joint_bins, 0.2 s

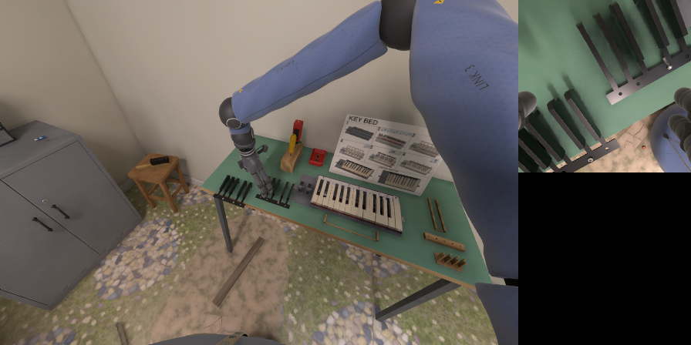R joints 113 -4 -124 99 -62 9 -34, 711 135 98, 18 -13 -98, -72 -69 -4, 140, tips 0 -82 177, 15 81 178, -15 81 178. Torso joints 686. Base. Camera 131 7 704, 71 14 -69, 19 -98 -1

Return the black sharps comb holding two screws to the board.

131 114 126 125 136 125 98 235 128 128 128 128 128 128 128 128 128 127 128 128 128
